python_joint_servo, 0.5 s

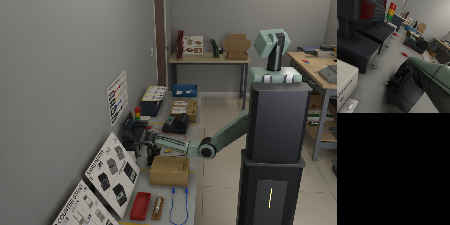R joints -77 38 60 -36 -88 87, 345 640 -1, 2 14 -99, 99 -15 0, 2, tips 22 39 129, 25 68 132, 8 52 89, -14 49 80. Torso joints 595. Base. Camera -1290 318 1059, 91 11 -40, 10 -99 -3
arm.servo_j([-1.351, 0.663, 1.052, -0.636, -1.533, 1.517])
arm.gripper.move(0.002)
arm.move_thumb(0.022, 0.039, 0.129)
arm.move_index(0.025, 0.068, 0.132)
arm.move_middle(0.008, 0.052, 0.089)
arm.move_ring(-0.014, 0.049, 0.080)
torso.move(0.595)
base.move(0.000, 0.000, 0.000)

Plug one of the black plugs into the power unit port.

arm.servo_j([-1.351, 0.663, 1.050, -0.636, -1.533, 1.518])
arm.gripper.move(0.000)
arm.move_thumb(0.025, 0.061, 0.117)
arm.move_index(0.029, 0.047, 0.117)
arm.move_middle(0.008, 0.052, 0.082)
arm.move_ring(-0.014, 0.049, 0.073)
